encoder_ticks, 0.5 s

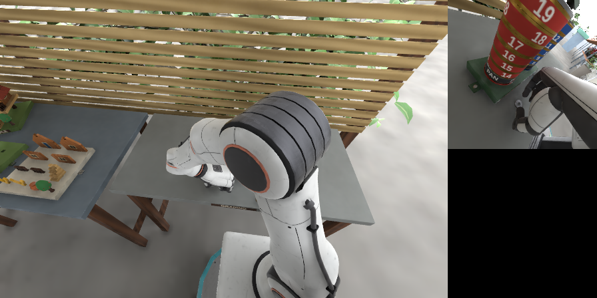R joints -52 20 123 -56 74 125, 395 229 17, 0 0 -100, 35 -94 0, 18, tips 24 39 155, 24 94 157, 9 62 105, -14 57 93, -30 56 84. Torso joints 475. Base. Camera 16 167 736, 63 8 -77, 12 -99 0
1454,2279,3447,1412,2895,3468,18,24,39,155,24,94,157,9,62,105,-14,57,93,-30,56,84,475,0,0,2048

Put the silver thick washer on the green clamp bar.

1460,2308,3447,1410,2862,3494,15,24,42,153,24,90,155,9,62,104,-14,57,92,-29,56,84,475,0,0,2048
